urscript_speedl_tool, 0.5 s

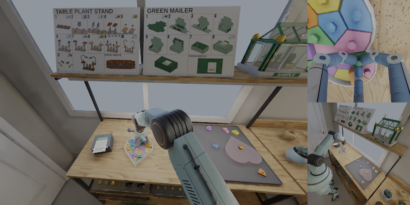R -91 704 463, 0 100 0, 69 0 73, 9, tips 0 -12 131, 11 6 132, -11 6 131. Base. Camera 722, 0 58 81, 100 0 0

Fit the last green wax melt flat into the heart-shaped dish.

speedl(in_tool([0.000, 0.000, -0.005, 0.00, 0.00, 0.00]), a=5)
rq_move(217)
set_thumb([0.000, -0.025, 0.007])
set_index([0.031, 0.016, 0.011])
set_middle([-0.030, 0.015, 0.011])
set_base([0.000, 0.000, 0.000])
